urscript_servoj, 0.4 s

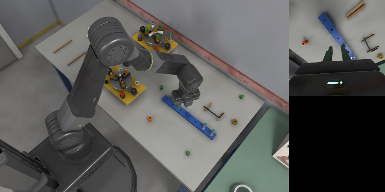R joints 20 41 87 0 53 -79, 504 -231 94, -1 1 -100, 86 -51 -1, 28. Torso joints 487. Base. Camera 34 -464 1068, 35 35 -87, 69 -72 -1
servoj([0.3500, 0.7071, 1.5168, 0.0059, 0.9251, -1.3856])
rq_move(191)
set_torso([0.487])
set_base([0.000, 0.000, 0.0000])

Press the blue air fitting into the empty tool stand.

servoj([0.4085, 0.7961, 1.4416, 0.0055, 0.9040, -1.4614])
set_base([0.000, 0.000, -0.0001])
